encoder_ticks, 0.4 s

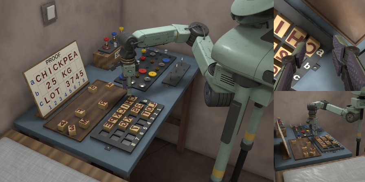R joints 45 104 -78 116 -72 94 19, 627 113 75, -2 0 -100, 81 -58 -1, 46. Torso joints 574. Base. Camera -145 913 852, 54 -61 -58, -74 -68 2
2559,3230,1157,3373,1234,3121,2269,46,574,0,0,2048

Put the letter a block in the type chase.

2475,3253,1074,3139,1210,3099,2557,46,573,0,0,2048
